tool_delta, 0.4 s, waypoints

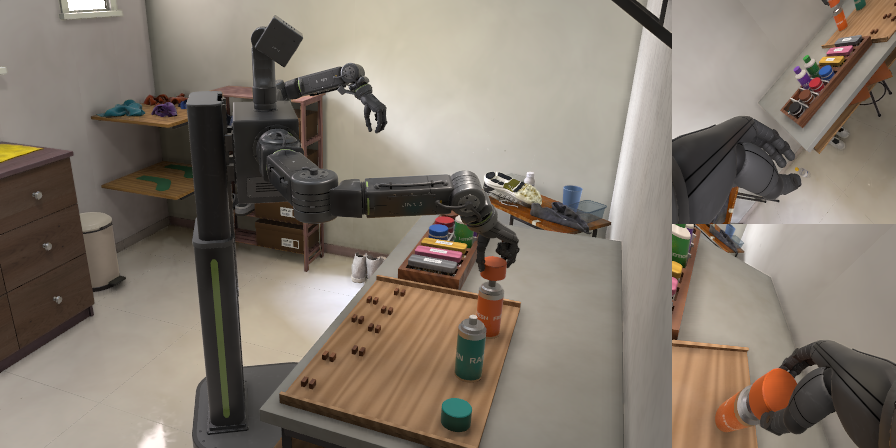R 334 554 1155, 0 100 0, 91 -1 41, 47, tips 13 10 105, 20 69 105, 5 69 106, -8 36 47, -18 35 43. L 129 461 2015, 0 100 0, -81 0 58, 15, tips 13 -25 105, 20 -53 105, 5 -54 105, -9 -34 55, -18 -33 50. Base. Camera 734, 0 37 93, 100 0 0

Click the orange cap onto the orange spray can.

R499501516500500500486t501514499i499493500m500493499r500500500l500500500 L500500500500500500501t499500499i500500500m500499500r500500499l501500499 B500500500
